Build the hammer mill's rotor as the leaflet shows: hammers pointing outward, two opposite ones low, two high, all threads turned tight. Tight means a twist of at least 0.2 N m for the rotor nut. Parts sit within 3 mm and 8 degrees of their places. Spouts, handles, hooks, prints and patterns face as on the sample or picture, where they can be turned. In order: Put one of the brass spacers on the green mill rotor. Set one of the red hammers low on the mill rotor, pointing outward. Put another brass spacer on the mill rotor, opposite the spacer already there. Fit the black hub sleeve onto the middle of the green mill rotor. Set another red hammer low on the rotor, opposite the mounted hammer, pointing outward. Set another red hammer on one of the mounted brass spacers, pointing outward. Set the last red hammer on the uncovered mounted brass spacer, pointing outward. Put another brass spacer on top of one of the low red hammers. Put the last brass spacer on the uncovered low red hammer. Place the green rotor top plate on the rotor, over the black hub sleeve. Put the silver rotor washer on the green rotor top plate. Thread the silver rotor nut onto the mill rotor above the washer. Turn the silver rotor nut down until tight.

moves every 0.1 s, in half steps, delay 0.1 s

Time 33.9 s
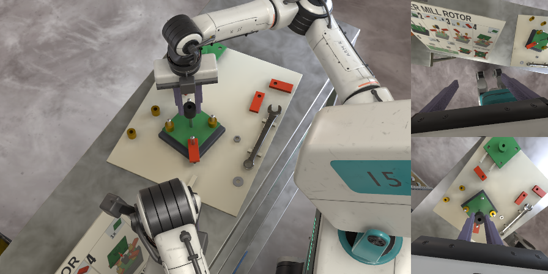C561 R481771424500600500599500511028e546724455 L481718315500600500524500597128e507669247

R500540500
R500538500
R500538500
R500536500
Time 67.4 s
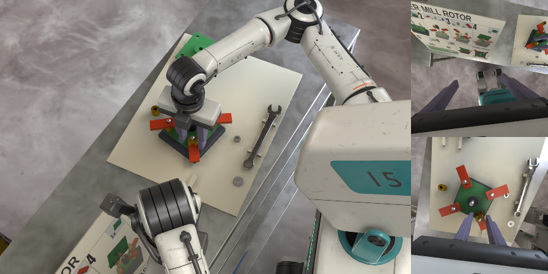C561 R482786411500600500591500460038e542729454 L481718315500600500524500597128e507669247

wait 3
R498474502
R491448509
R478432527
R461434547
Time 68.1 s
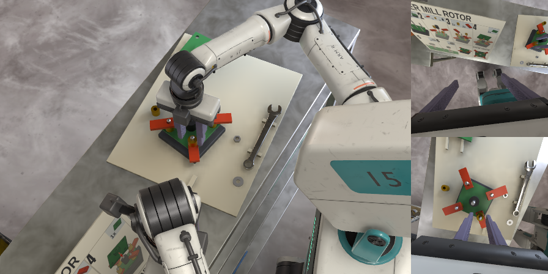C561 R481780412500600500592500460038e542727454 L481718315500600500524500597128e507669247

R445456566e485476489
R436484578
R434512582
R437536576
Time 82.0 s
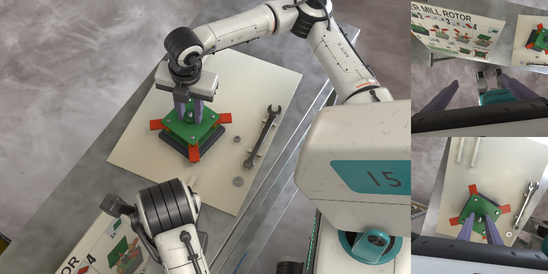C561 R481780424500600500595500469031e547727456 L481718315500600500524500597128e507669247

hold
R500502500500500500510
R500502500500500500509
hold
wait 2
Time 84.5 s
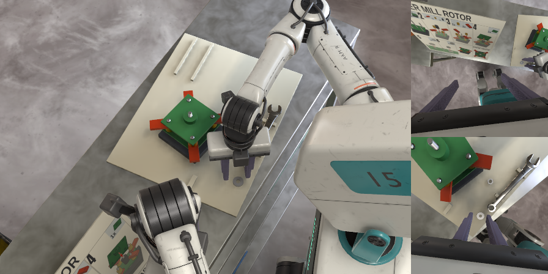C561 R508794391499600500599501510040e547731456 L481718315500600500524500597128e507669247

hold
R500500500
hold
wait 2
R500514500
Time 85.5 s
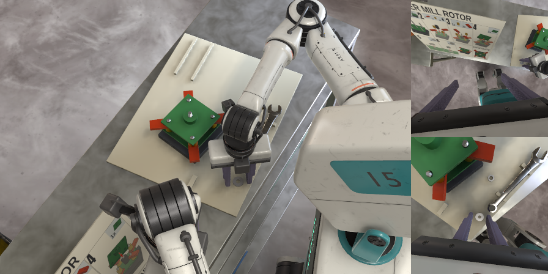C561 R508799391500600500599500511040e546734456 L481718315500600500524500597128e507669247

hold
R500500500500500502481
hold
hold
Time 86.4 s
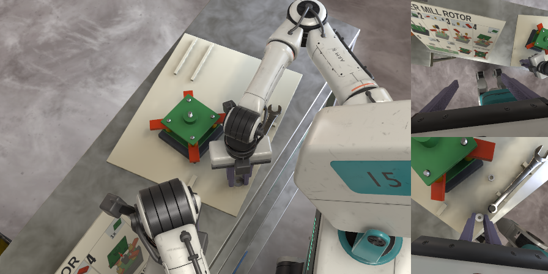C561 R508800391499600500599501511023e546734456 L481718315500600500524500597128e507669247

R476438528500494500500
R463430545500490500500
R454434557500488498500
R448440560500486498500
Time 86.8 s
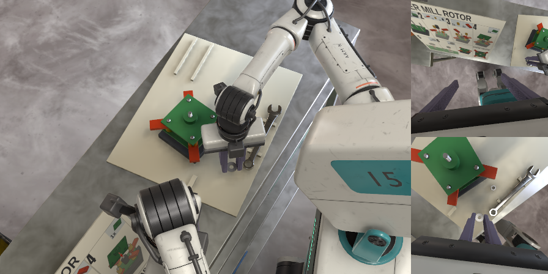C561 R503787397499600500599501516023e549729457 L481718315500600500524500597128e507669247

R445446564500484500500
R443450566502484502500
R443454568502484502500
R443462566502484500500
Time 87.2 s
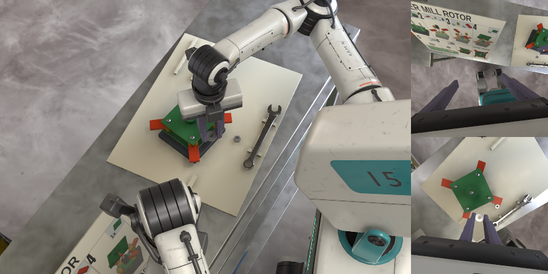C561 R492775411500600499596500527023e549726456 L481718315500600500524500597128e507669247

R454484555502488500500
R469504538502492500500
R485510519
R493506508
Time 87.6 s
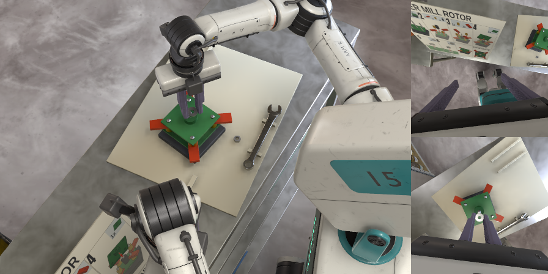C561 R482771423501600499593500536023e546725455 L481718315500600500524500597128e507669247

R498502502
hold
hold
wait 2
R500506500
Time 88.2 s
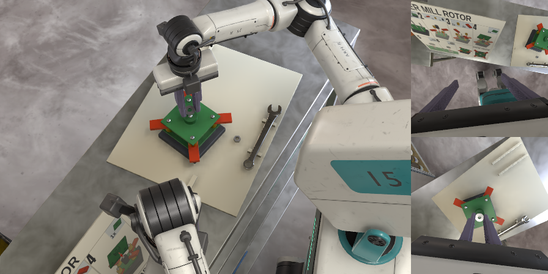C561 R481771424500600500593500536023e546725455 L481718315500600500524500597128e507669247

R500512500
R500516500
R500518500
R500516500
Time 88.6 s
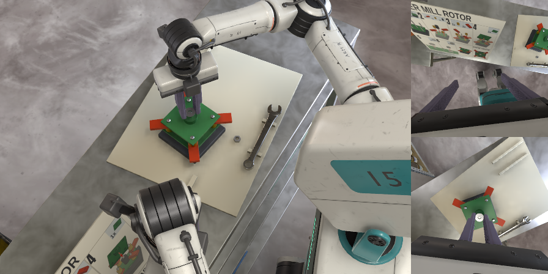C561 R481774424500600500593500536023e546726455 L481718315500600500524500597128e507669247

R500512500
R500512500e506500502
R500512500e508494503
Re502496500
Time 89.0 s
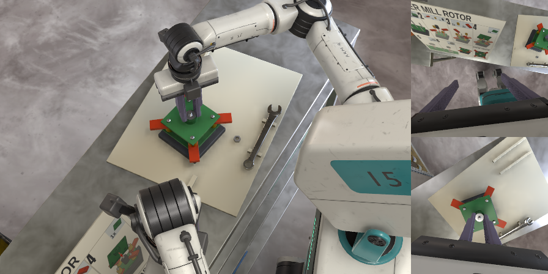C561 R481777424500600500593500536023e547727456 L481718315500600500524500597128e507669247

hold
hold
hold
R500502500500498500510
hold
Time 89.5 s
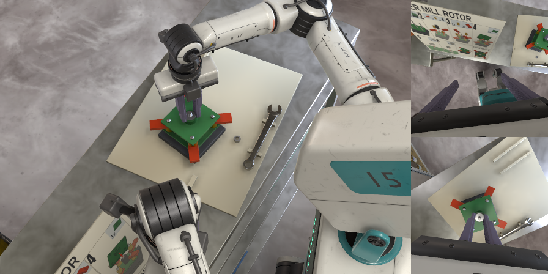C561 R481777424500600500593500536024e547726456 L481718315500600500524500597128e507669247

hold
hold
hold
hold
R500492500
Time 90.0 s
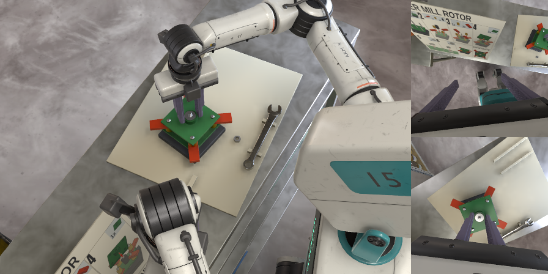C561 R481778424500600500593500537034e547726456 L481718315500600500524500597128e507669247

R500478500
R500476500
R500486500
hold
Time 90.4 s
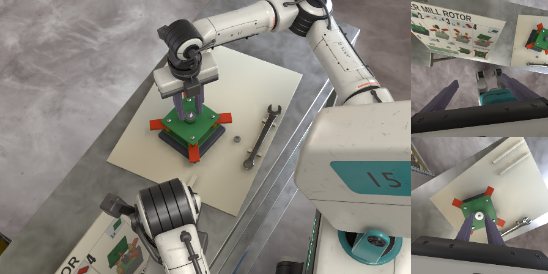C561 R481774424500600500593500537034e546725455 L481718315500600500524500597128e507669247

hold
hold
R512484497
R530470494500498500500
R561480490500494502500
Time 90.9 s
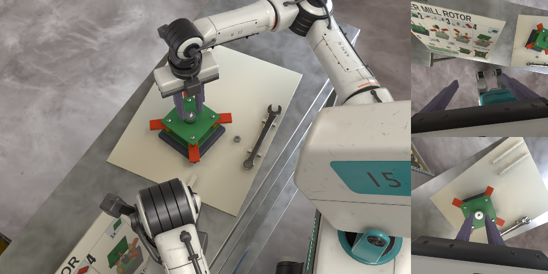C561 R482773424500600500593500537034e547725455 L481718315500600500524500597128e507669247

R587506488500490500500
R591532488500490500500
R583552488498490498500
R565574489498492498500
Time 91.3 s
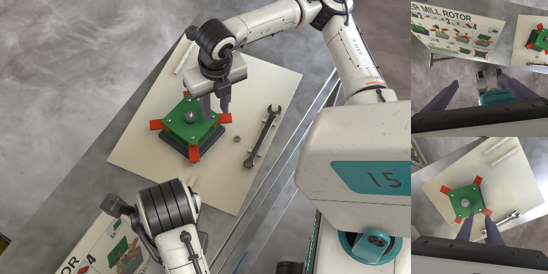C561 R498773421499600501591501542034e560727460 L481718315500600500524500597128e507669247

R545586493
R524576498500498498500
R508556499
R502532498
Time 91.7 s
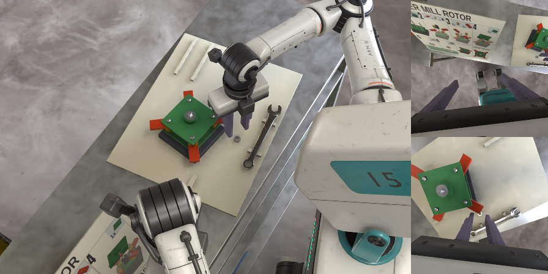C561 R509790420500600500589500546034e570732461 L481718315500600500524500597128e507669247

R500512500
R500502500
hold
hold
R500500500
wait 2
R500516500
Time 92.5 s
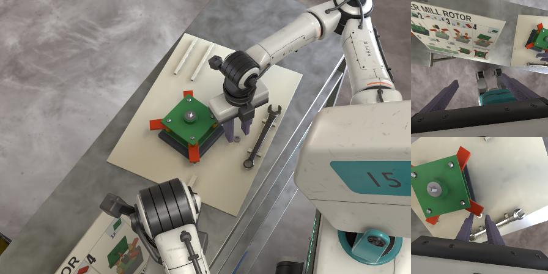C561 R509794419500600500589500546034e571733461 L481718315500600500524500597128e507669247

R500530500500502500500
R500528500
R500520500
hold
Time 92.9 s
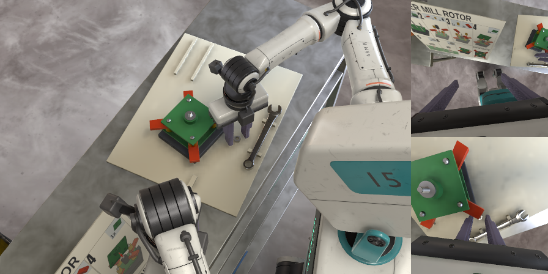C561 R509798419500600500589500545034e571734461 L481718315500600500524500597128e507669247

hold
R500500500
hold
R500500500500500500476
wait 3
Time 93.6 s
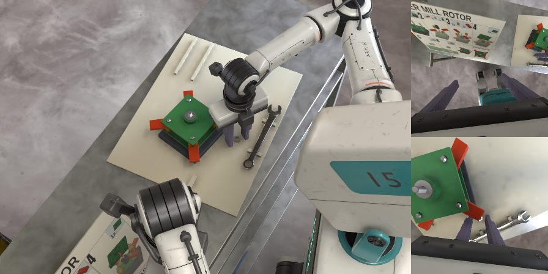C561 R509800419500600500589500545034e571734461 L481718315500600500524500597128e507669247

hold
hold
hold
R500500500500500500494
R500500500500500500504
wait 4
R500476500
R500450500e500484502
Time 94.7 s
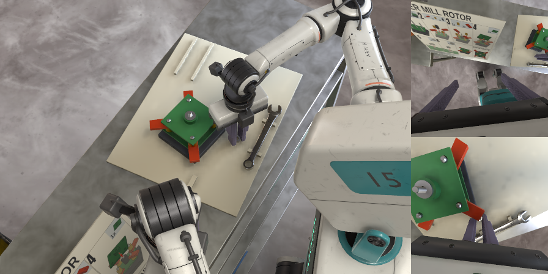C561 R509799419500600500589500545015e571734461 L481718315500600500524500597128e507669247

R498424500500498500500e496476498
R494408502500494500500
R480408505500480500500
R462416505500462498500
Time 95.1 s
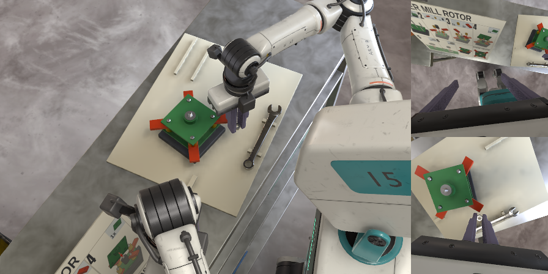C561 R508782420499600500587501549015e570730461 L481718315500600500524500597128e507669247

R439438508500442498500
R423462511502426500500
R417480512502420502500e433488481
R419492512500422502500e439490480
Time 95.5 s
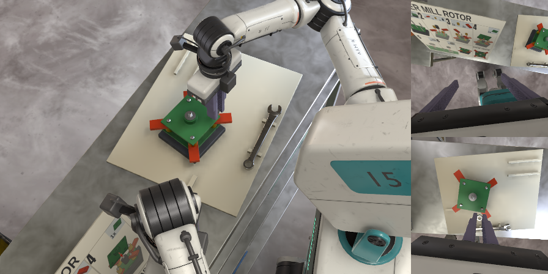C561 R494770422501600500556500583015e557726459 L481718315500600500524500597128e507669247

R435504511500436502500e453496483
R455516509502456502500
R478514504502478502500
R492506501502492502500
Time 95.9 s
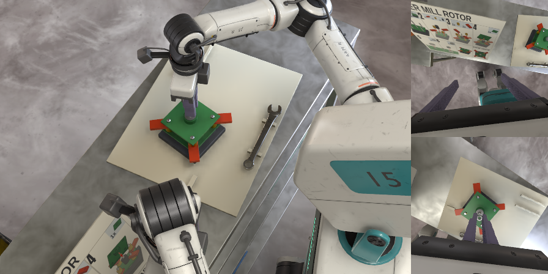C561 R482771424501600500517500599015e546725455 L481718315500600500524500597128e507669247

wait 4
R500500500
hold
hold
R498506500500478500500
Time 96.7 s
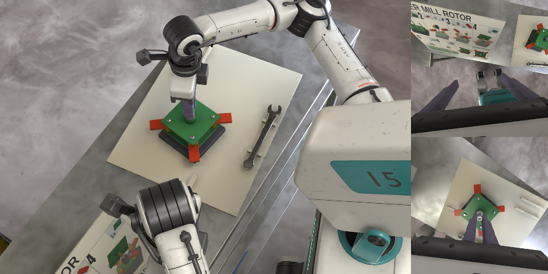C561 R481771424500600500515500599015e546726455 L481718315500600500524500597128e507669247

R498512500500456500500
R500514500500450500500
R500512500500454500500
R500510500500472500500
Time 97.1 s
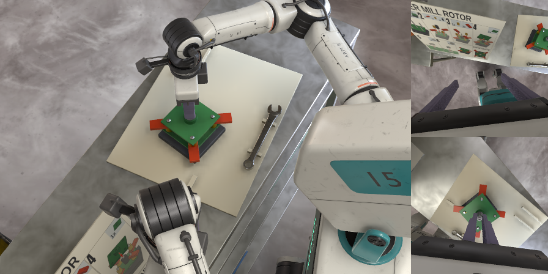C561 R481773424500600500490500599015e546727455 L481718315500600500524500597128e507669247

R500508500
R500506500
hold
R500502500
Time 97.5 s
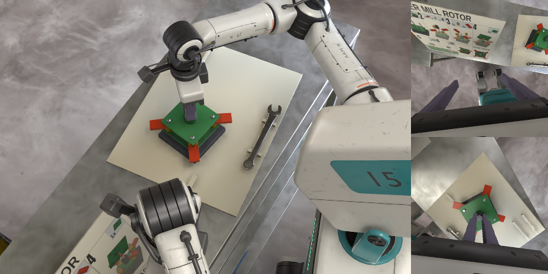C561 R481775424500600500477500597015e546728455 L481718315500600500524500597128e507669247

hold
R500504500
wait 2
R500504500500548500500
R500504500498598500500
R500504500498616500500e502492500
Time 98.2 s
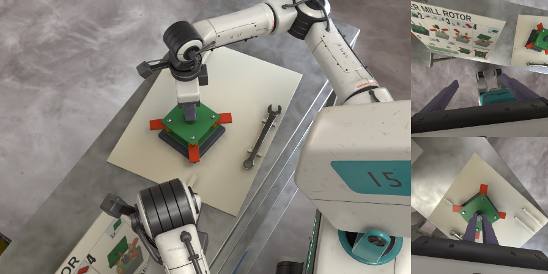C561 R481775424500600500502500600015e546728455 L481718315500600500524500597128e507669247

R500502500500616500500
R500502500500616500500
R500502500500618500500
R500502500500618500500
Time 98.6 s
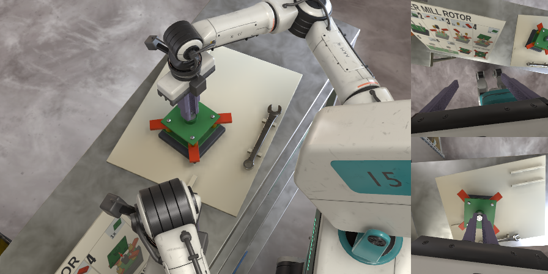C561 R481775424500600500578500563015e546727455 L481718315500600500524500597128e507669247

R500502500498616500500
R500502500498616500500e502494500
R500502500500616500500
R500502500500616500500
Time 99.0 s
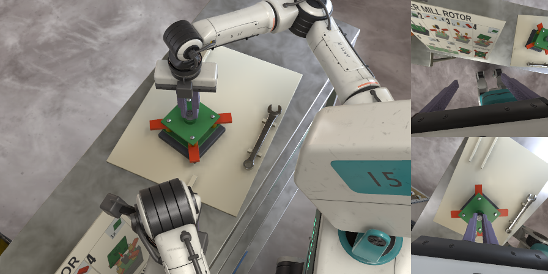C561 R481775424500600500598500479015e547726456 L481718315500600500524500597128e507669247

R500502500500616500500
R500502500500616500500
R498502500500616500500e502492500
R498502500500616500500
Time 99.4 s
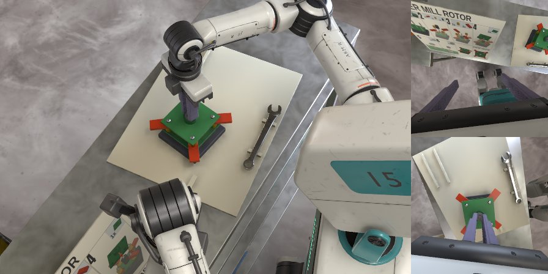C561 R481775424500600500547500412015e547726456 L481718315500600500524500597128e507669247

R498502500500616500500
R500502500500618500500
R500502500500618500500
R500502500498616500500
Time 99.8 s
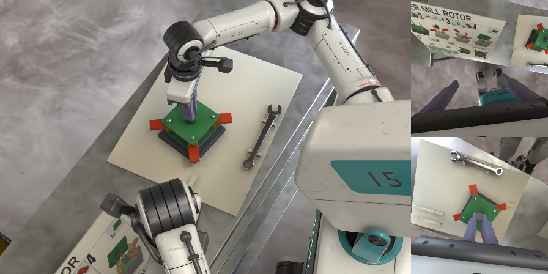C561 R481775424500600500461500408015e547725456 L481718315500600500524500597128e507669247

R498502500500616500500e502494500
R498502500500616500500
R500502500500616500500
R500500500500616500500
